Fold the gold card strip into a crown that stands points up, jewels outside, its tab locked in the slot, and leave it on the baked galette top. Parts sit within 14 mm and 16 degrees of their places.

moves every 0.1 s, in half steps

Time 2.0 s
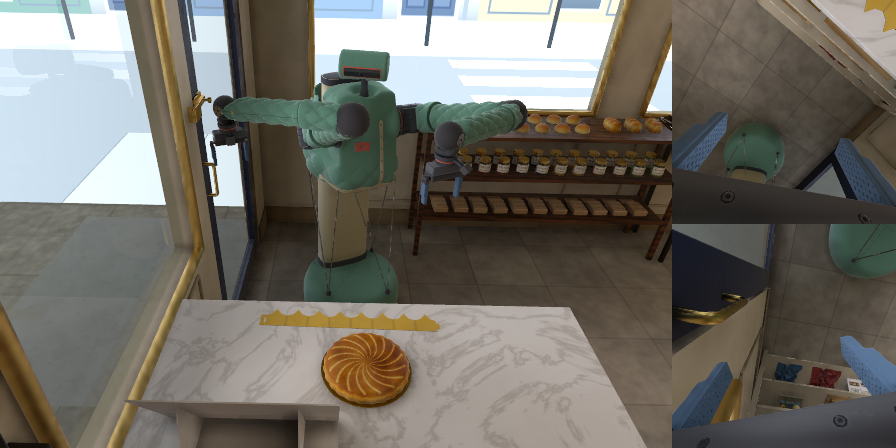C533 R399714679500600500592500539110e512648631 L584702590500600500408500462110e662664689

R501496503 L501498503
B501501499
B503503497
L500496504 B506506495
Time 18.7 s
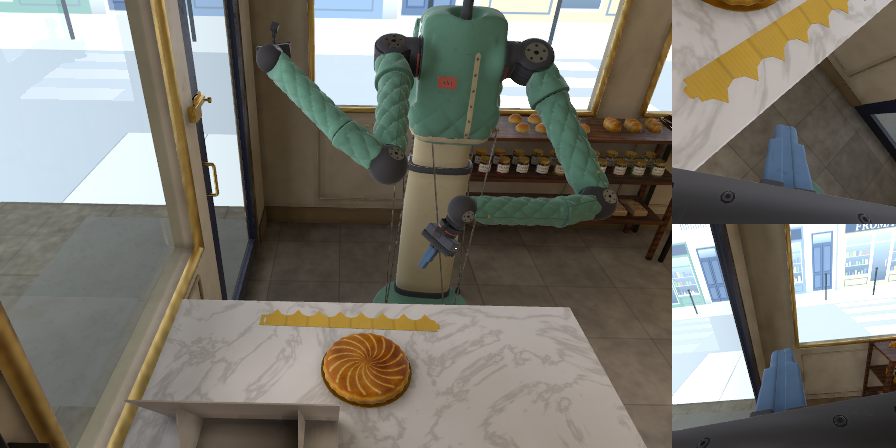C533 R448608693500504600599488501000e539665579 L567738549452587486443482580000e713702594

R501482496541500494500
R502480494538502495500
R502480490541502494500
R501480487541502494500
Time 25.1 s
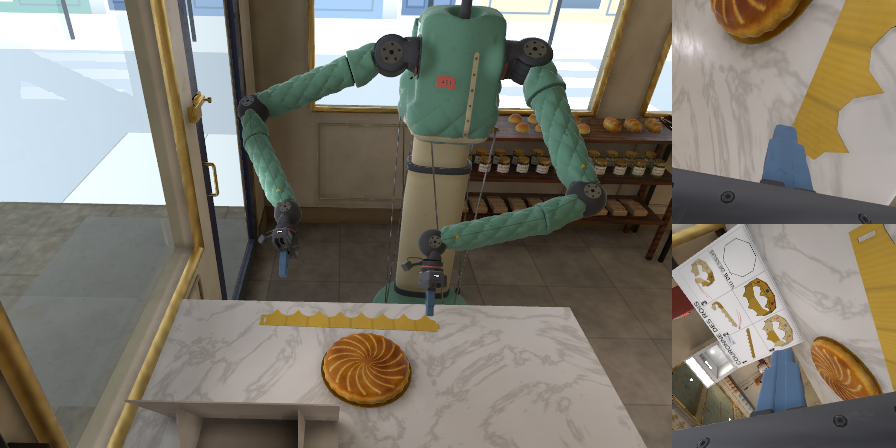C533 R461734527499543410523588542000e425664691 L571760517494575434491566575000e695691580

R476614484534490522500 L503506497488506491500
R474610484533490521500 L503506497490506492500
R476598484530490518500 L503506497490506492500
R479580488525492514500 L503504499490504492500
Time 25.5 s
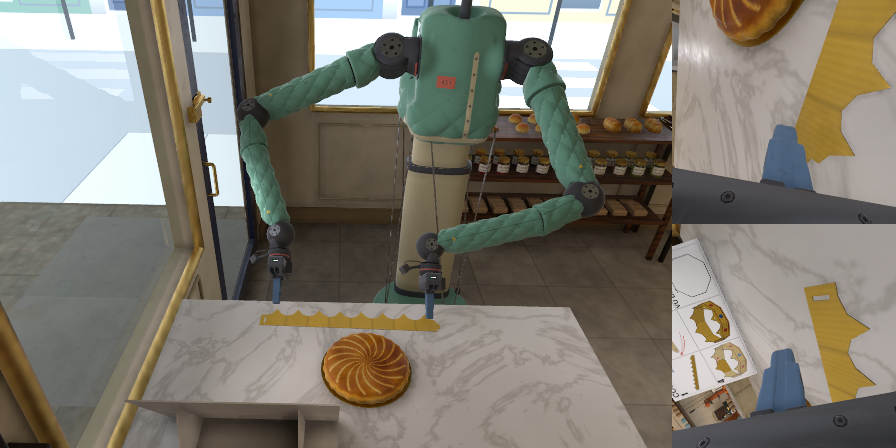C533 R455756522498561421508579561000e427662676 L571762516496570428499572570000e694691580

R484556492517494511500 L503504499492504493500
R491536496512496507500 L502502501494504493500
R497516501 L503500503495502496500
hold
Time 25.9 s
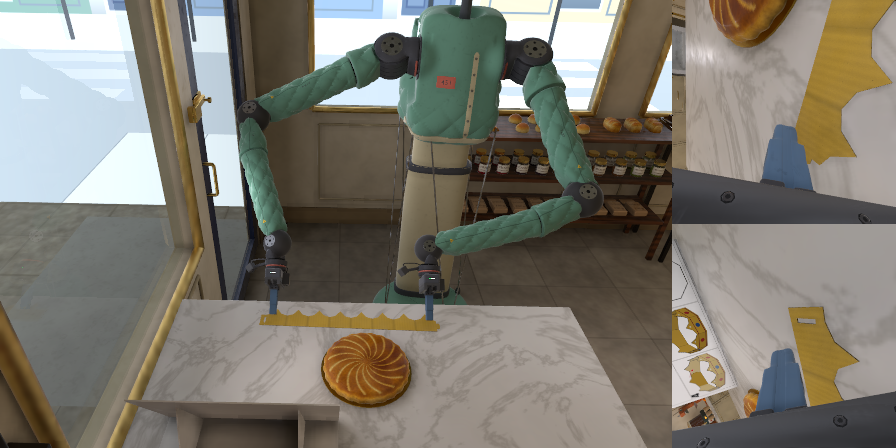C533 R453763521497567426503574567000e428661669 L571763516497567426503574567000e693691579

hold
L502496501
hold
hold
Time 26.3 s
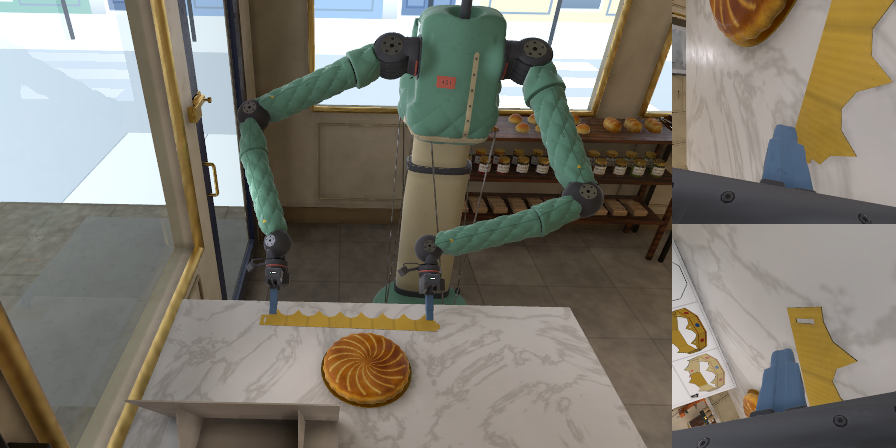C533 R453763521497567426503574567000e428661669 L571763516497567426503574567000e693691580

R504498501
R503498499
hold
hold
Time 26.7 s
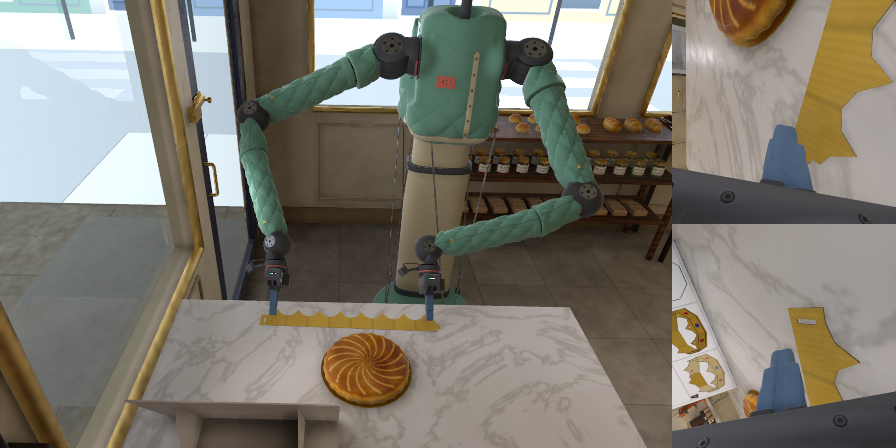C533 R453764521497567426503574567000e428661668 L571763516497567426503574567000e693691580

hold
R503514503 L501516503e483504500
R503528503501500503500 L500532500
R505530504 L500532500
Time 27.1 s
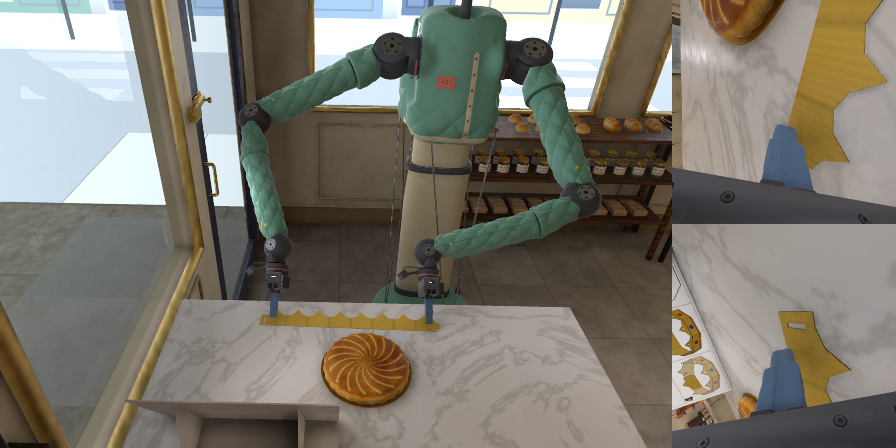C533 R453768521497567426502574567000e429663668 L571768516498567426503574567000e691692580

R504516501500500500500 L502516501
R503510503 L503508503
R502506505 L503506503
R502504511 L502506511
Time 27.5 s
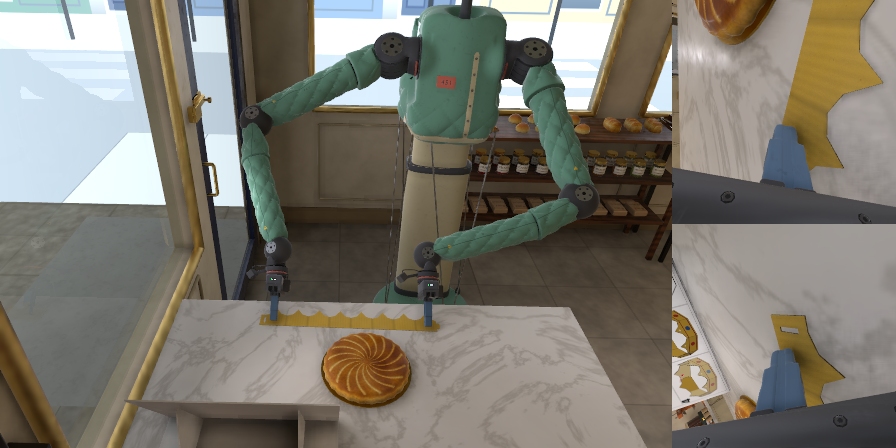C533 R453769521497567426503575567000e430665667 L571770516497567425503575566000e691693581

R503504520 L502506522
R503504531502498501500 L503506536502500501500
R504504540 L504506545
R504504546 L504506551e497512507
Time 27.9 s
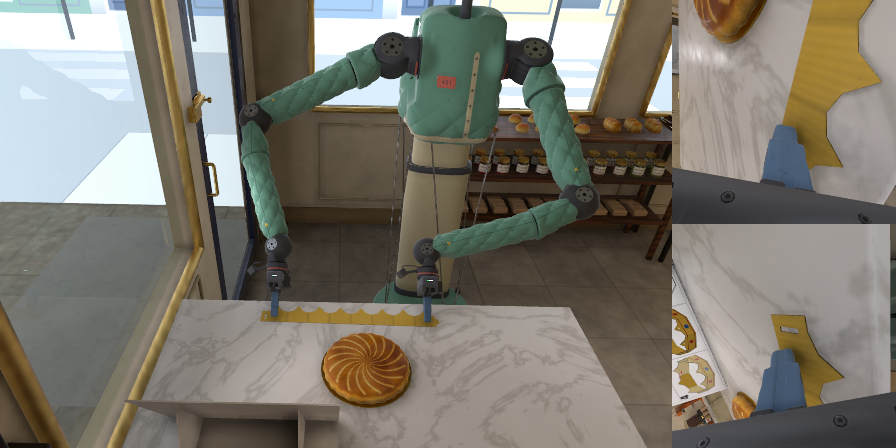C533 R454769526497567425502575567000e429665671 L571769522497566425502575566000e692695582

R504504551 L504506557503498499500e495512507
R503504553502498501500 L503506559e495514509
R504504551 L504506557e496516511
R503504548 L503506553e496514511
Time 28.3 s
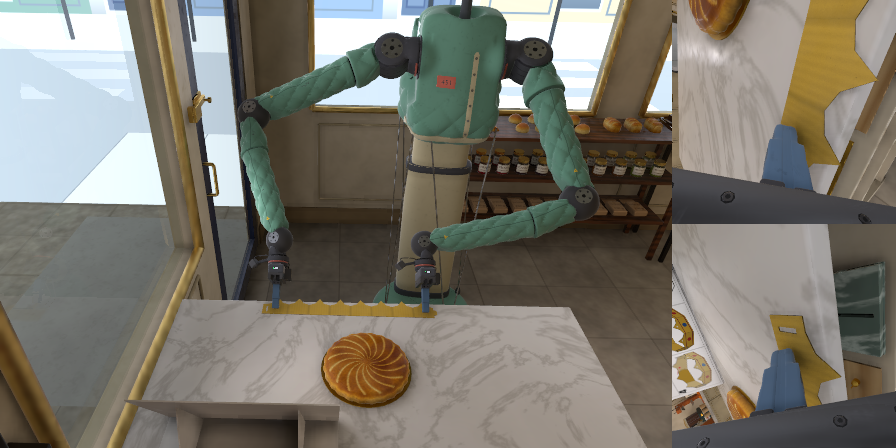C533 R454769535498566425501575566000e427663678 L571769532498566425502575566000e693697584

R504504545503498499500 L503506548504498501500e495514509
R503504537 L504506540
R504504529 L502506533
R503498520 L503500520
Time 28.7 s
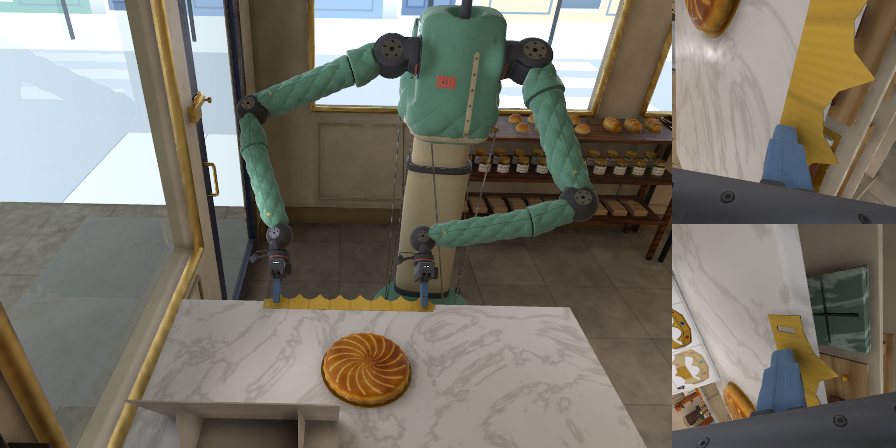C533 R454769541499567425501575567000e425662683 L571769539498566425501575566000e694698585

R504490512 L504492512
R502478505 L504482506503500499500
R504470501 L504472501
R503476503 L504476501
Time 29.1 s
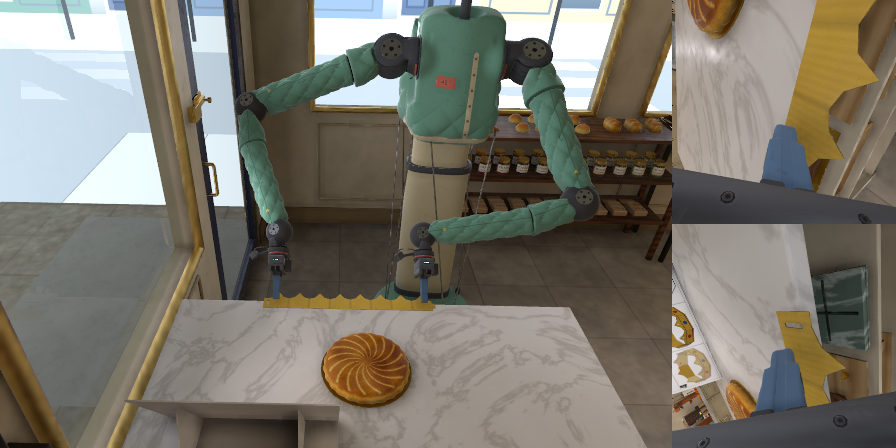C533 R454766542499567426501574567000e424659684 L571766539498567426502574567000e695698585

hold
L501496503
hold
hold
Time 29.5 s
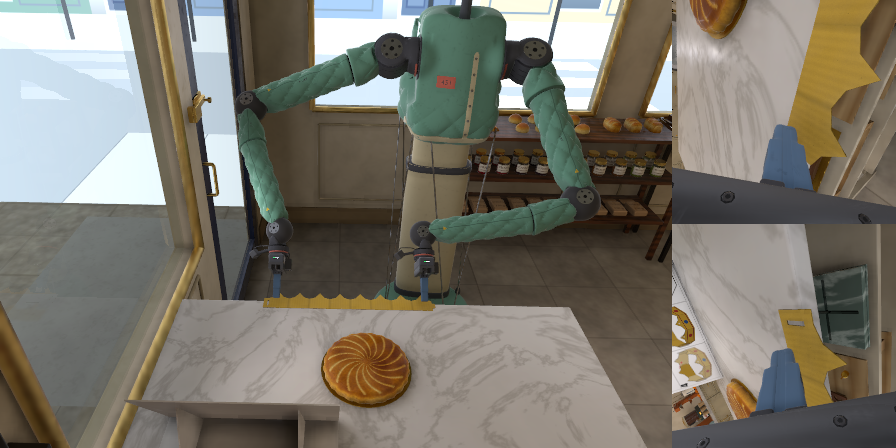C533 R454765542499567426501574567000e424658685 L571766540499567426501574567000e695697584

hold
R518494513489500502524e506518507 L488494515489500500524
R534490528478500502500e507534531 L471490530478500502500
R547492539472500500500e510544542 L458490542471500502500
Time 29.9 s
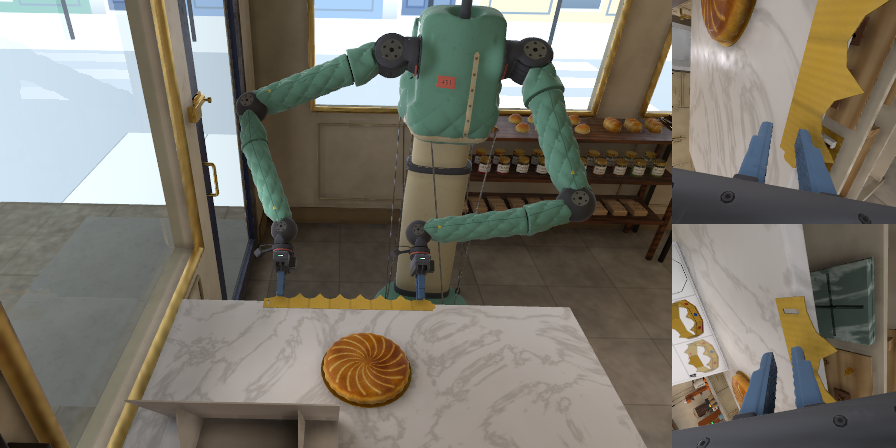C533 R458765545498560420501580560024e424660688 L567765543498560420501580560024e692699585

R551492541468500500500e513548539 L453492544470500501500
R558496539468500500500e518552532 L447494542468500500500
R567502538466500500500e523564535 L440500544465500502500
R574508537465500502500 L434506543465500502500
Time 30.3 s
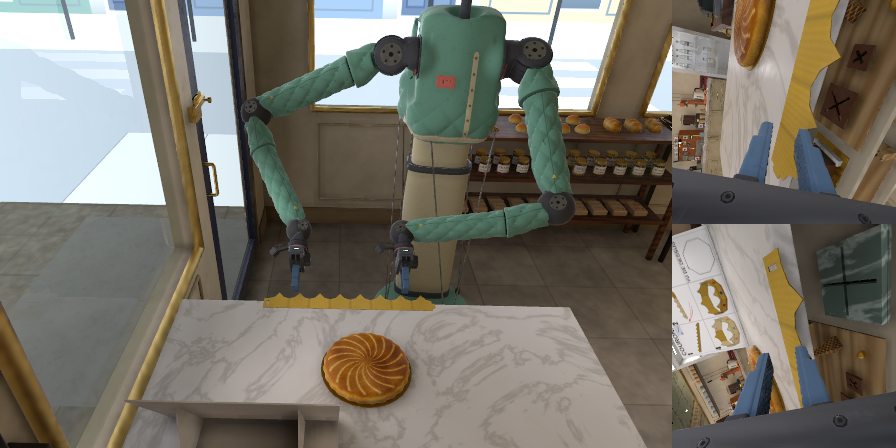C533 R470765553498540409501591540024e426669697 L556765552498540408500592539024e679704588

R573510532463500501500 L434510539465500502500e402526522
R572514525463500501500e551598530 L435514529465500502500e398522525
R565520514463500501500 L440520518465500502500e401520529
R557522503463500503500 L449522504463500501500e407520531
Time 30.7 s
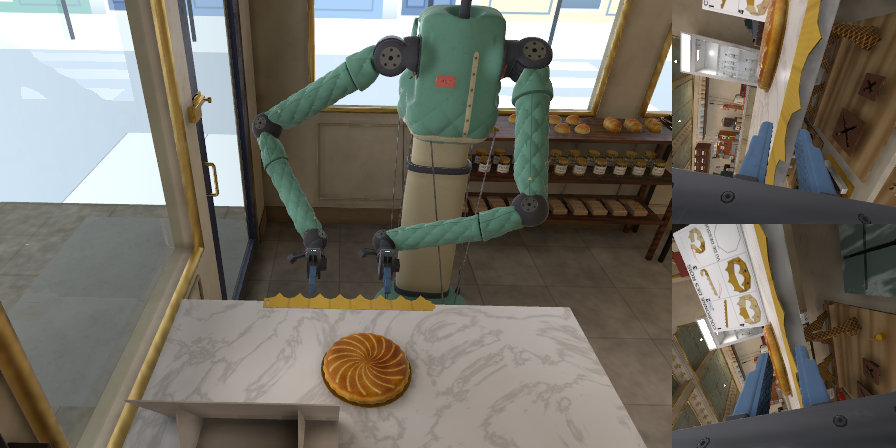C533 R483769557498516401500599516024e434686704 L542769556498516401500599516024e661709593

R548518486461500502500 L457520490461500500500e412516528
R531512469471500502500 L474512468472500500500e437506519
R514504452485498501500 L491506451e464496503
R503496452 L502500451
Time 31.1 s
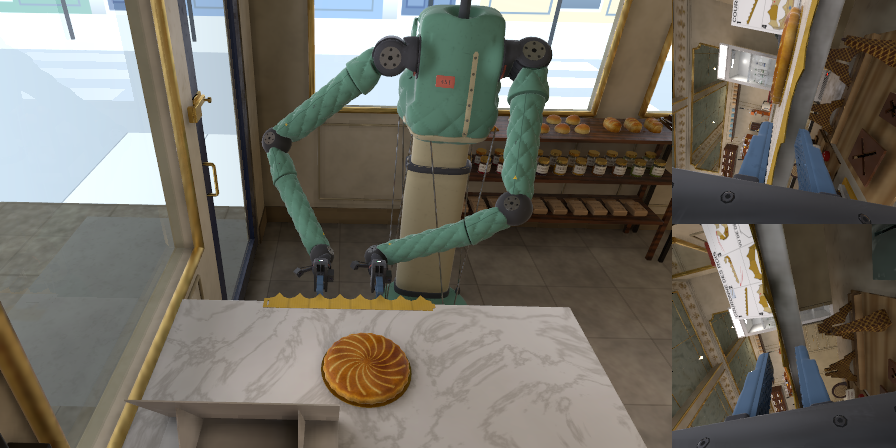C533 R488772550499499400500600499024e444700700 L537771549498499400500600499024e649710596

R503496465500500500500 L504498467
R501496485 L503496486
R501494498 L501494496
R501496503
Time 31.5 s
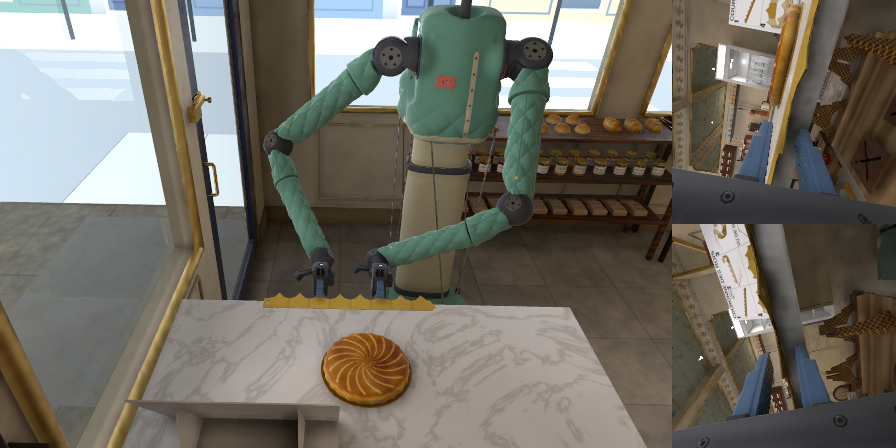C533 R488771547498500400500600500024e445701698 L537771545498500400500600500024e649710595

R502496501500500500476 L501496503500500500476
R502496501
hold
hold
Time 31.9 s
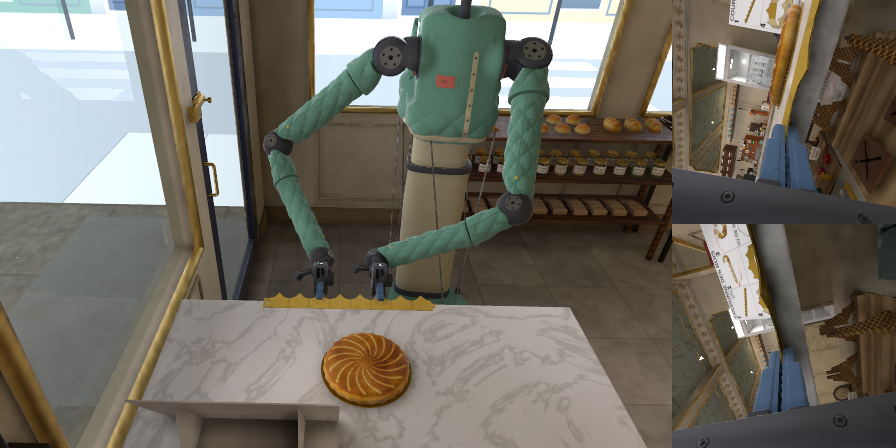C533 R488771546498500400500600500001e445701697 L537771546498500400500600500001e649709595

hold
R504488501504500500500 L502488501504500500500
R502476501511500500500 L502476501511500500500
R503468499516500502500 L503468499517500500500
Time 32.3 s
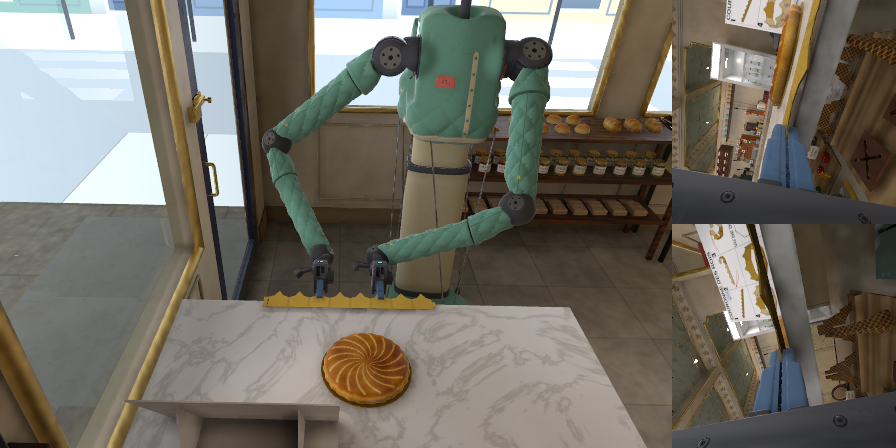C533 R488769546498505400500600505000e444700698 L537769545498505400500600505000e650709594

R503466499521500502500 L503466499522500500500
R501464496523500500500 L501466496523500500500e513482482
R501464492526500499500 L501468492525500501500e512480481
R501470485526500499500 L501470485526500499500
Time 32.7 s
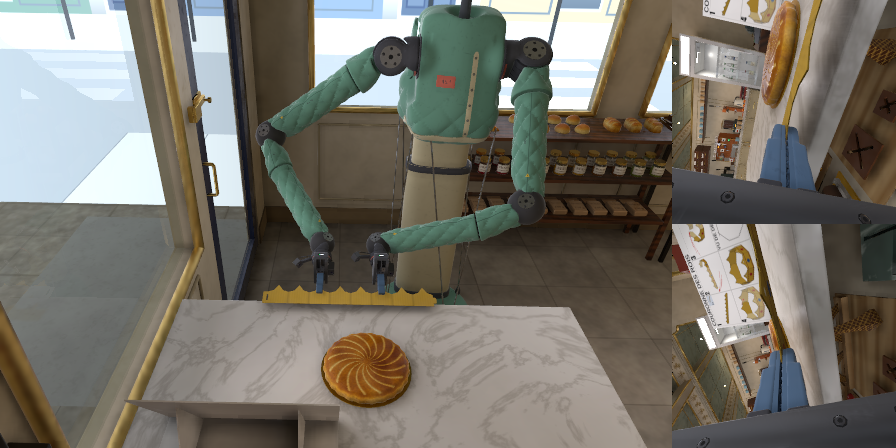C533 R488763545498522402500598522000e438692698 L537763544498522402500598522000e655705589

R501472481526500499500 L501472481528500500500
R501478485520500499500 L502478484520500499500
R502488494
L504496501502500501500
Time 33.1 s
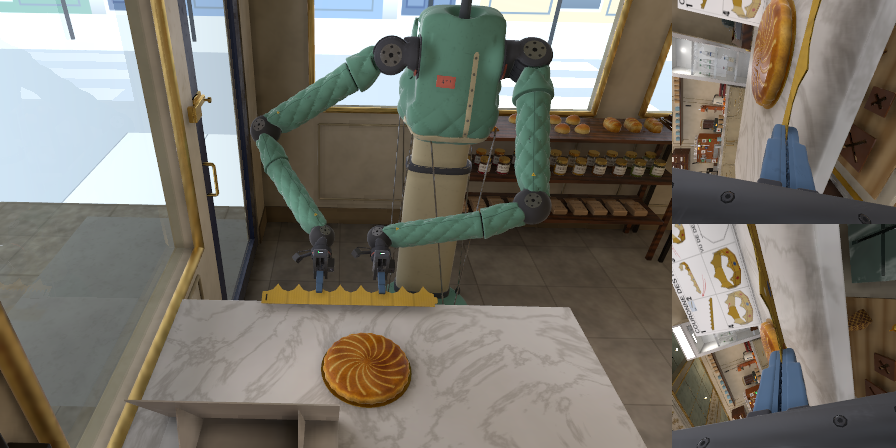C533 R488760542498533405501595532000e434685693 L537760541498533405501595533000e659703587

hold
L501496503
hold
L502498501
L503498499
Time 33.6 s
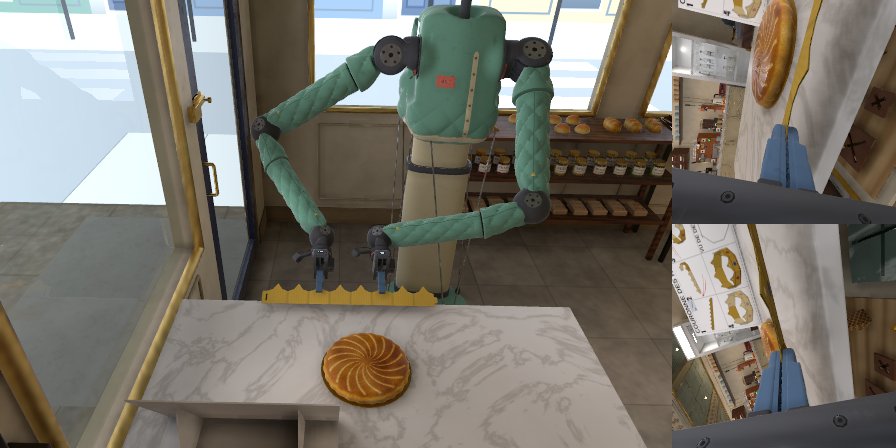C533 R488760542498532405501595532000e434685693 L537760541498533405500595533000e659703587

hold
L502498501
hold
hold
hold
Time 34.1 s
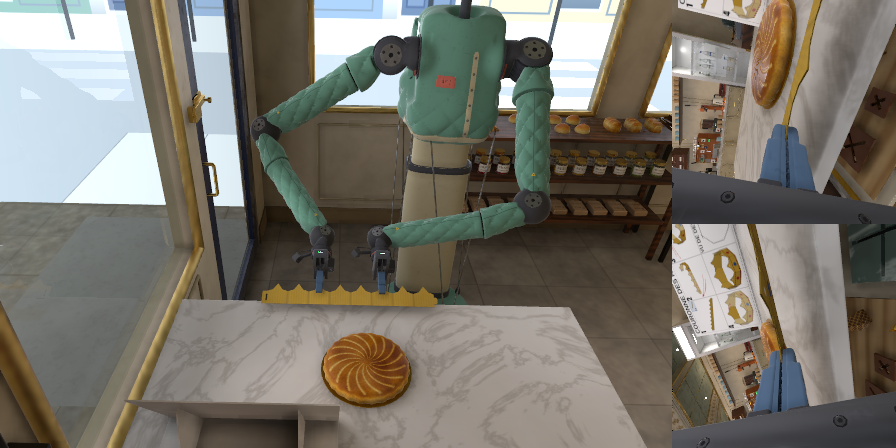C533 R488760542497532405501595532000e434685693 L537760541498533405500595533000e659703587

R517490506508494512500 L516488502507506488500
R531486510517492524500 L530480501514512475500
R539482509519490529500 L537476497518516470500
R541486509521488529500 L539480498520516471500e531458465
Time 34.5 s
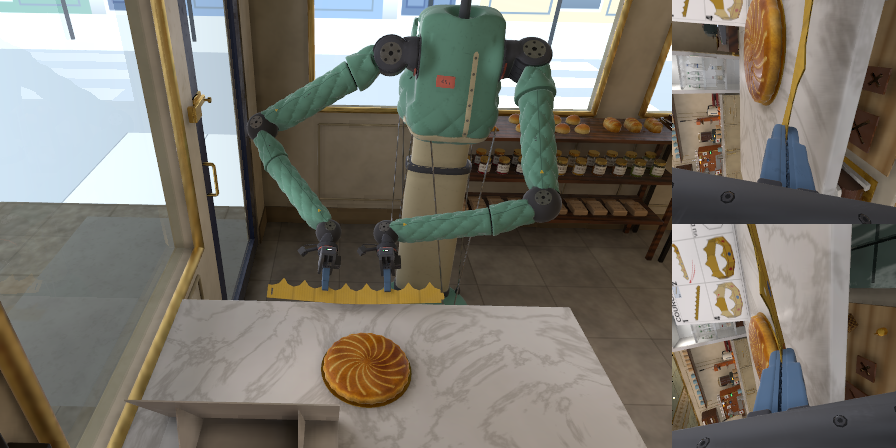C533 R493758543495542409484590542000e432680688 L542757541496542409518590541000e664699583

R539484509521486529500 L536476497519516473500
R538482508522484528500 L532476495519516473500
R538482506522482526500 L530474494519518473500
R539482504523482524500 L529474492519518473500
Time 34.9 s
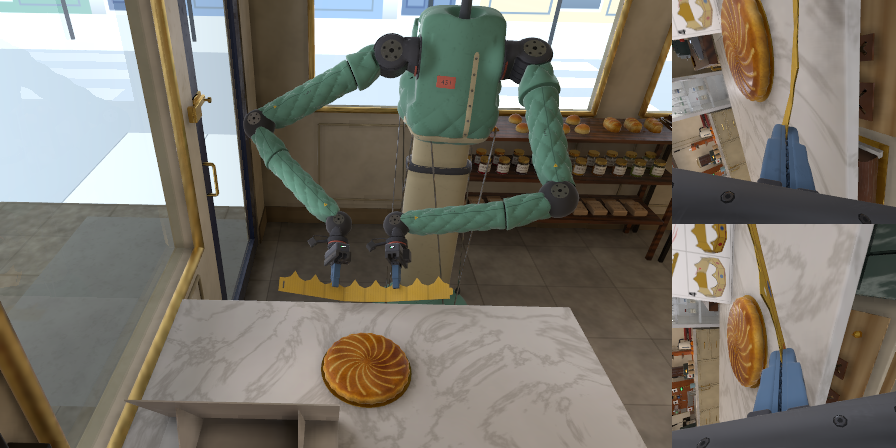C533 R501755544494554416463577552000e431674680 L549753540495555416540578548000e672689576

R542484503523480524500 L529478492518518475500
R542484501523478524500 L528478489518518475500
R542484501522478521500 L526480488518520475500
R543484499522476521500 L524480488518520475500
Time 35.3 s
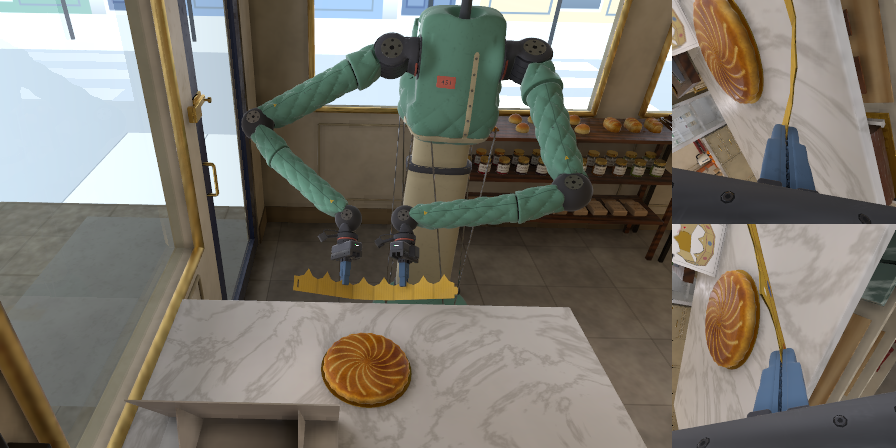C533 R509753544494565424444560556000e431670671 L554749537495566425559562551000e678680571

R545486500522476521500 L524482488517520477500e509448476
R543488499523474519500 L522484487517520477500
R543490499523474517500 L520486486517522477500
R544490498523474517500 L518488486519522477500
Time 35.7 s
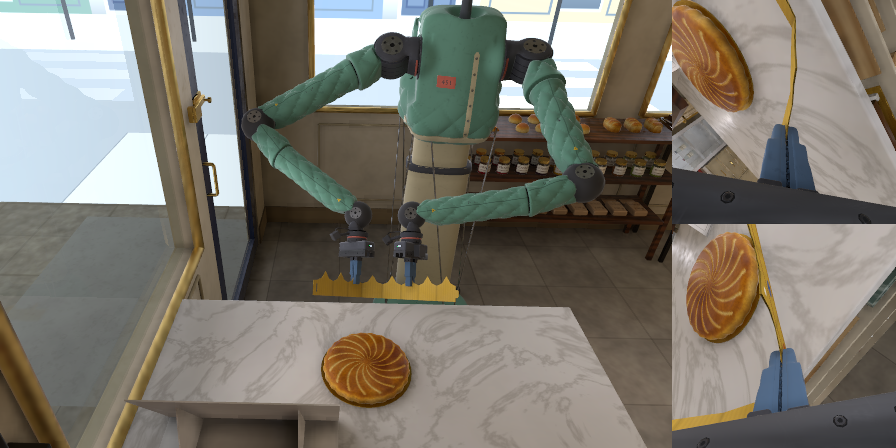C533 R517752543496575435426542553000e432666662 L558746535496576435576544548000e681669567

R544490498522472515500e515476437 L518490486519522477500
R544494498522472515500e517478440 L518492487517522479500
R544494498521470512500 L518492487517524479500
R544494498522472510500 L518496492518522481500
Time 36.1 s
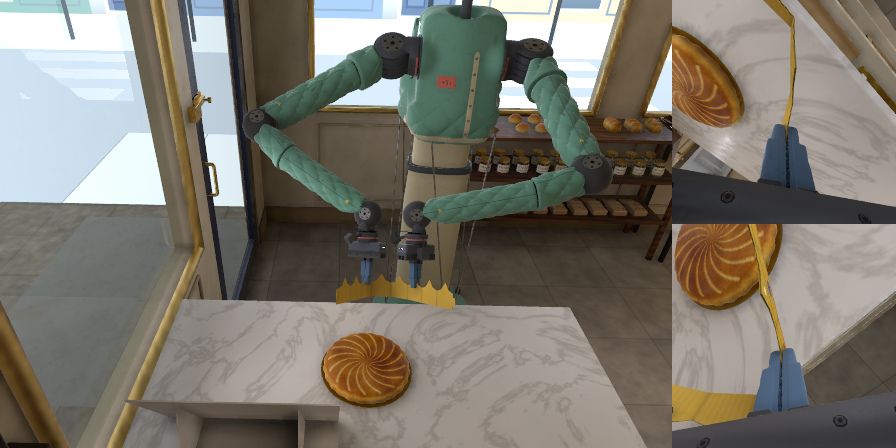C533 R525751542498584446413526543000e436662651 L561745532498585447588526539000e683661564

R532484482516480508500 L524506509512516485500
R524476466509486504500 L530516527507510492500
R522474459506492502500 L532524540504508495500
R524476464506496500500 L525522542503504497513
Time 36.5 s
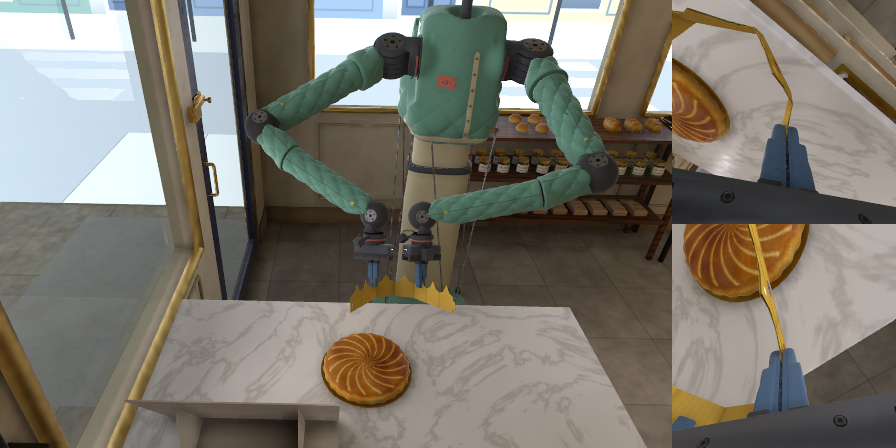C533 R530747535499587451409519536000e439659642 L566749537499588452592519533000e686659563

R513488482507508494500 L518518531505492504500
R493500502507522488500 L514508509505476510500
R484508515508530486500 L511504498501468513500
R485508518508530486500 L513502494496466509500
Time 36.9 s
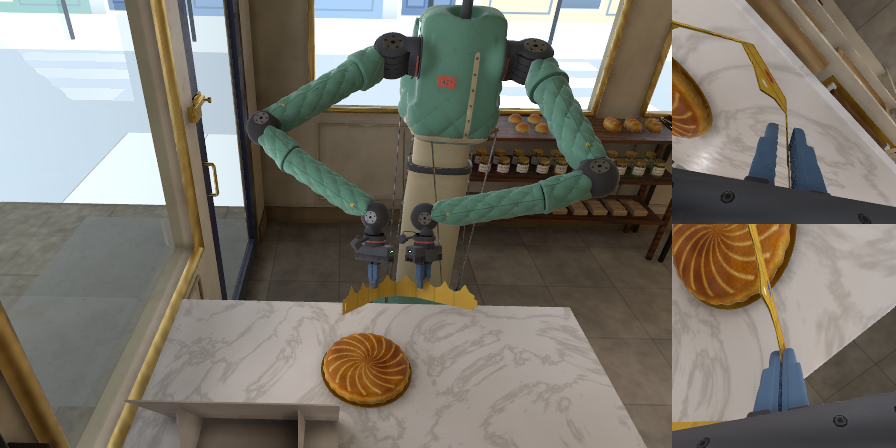C533 R529748535499590456417524551000e440660640 L569751539501589454584524548013e689664565

R485510518508530486500 L524500483493466506500
R487508517508530486500 L537494471492464503500e499510504
R488510519508530486500 L549496467493464502500
R491506518507530488500 L552494471494464500500
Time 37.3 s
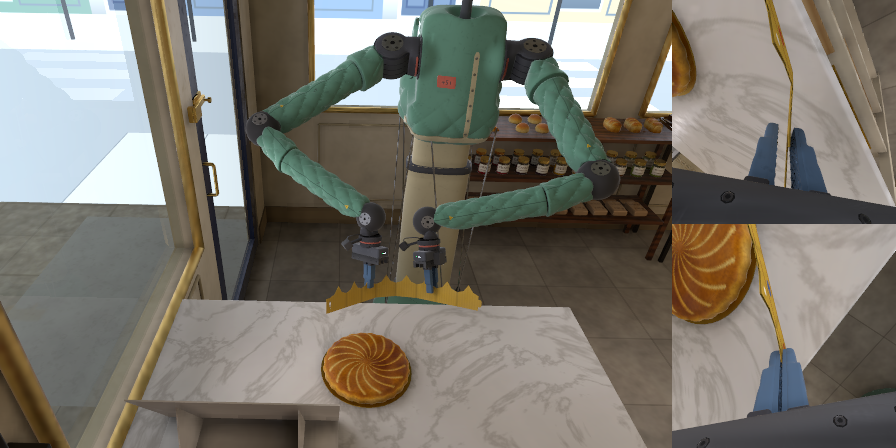C533 R526750538500592461433529568000e439662643 L576751533511587452569528566013e691667567

R493506519507530488500 L555498478496466499500
R495506519506528490500 L553498484497466497500
R497504514505518493500 L536500490499478497500
L513498499
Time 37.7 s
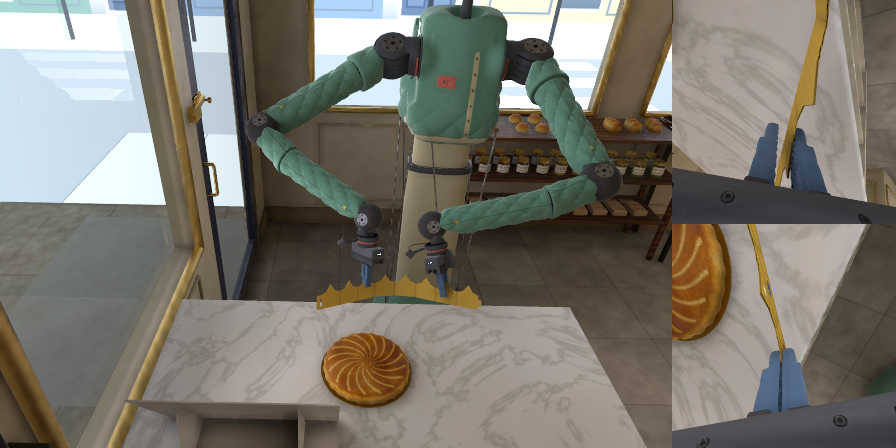C533 R525752541500594465447529579000e439664646 L584751530521586454556528578013e694669568

R501498503
hold
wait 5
L501496503500500500487
hold
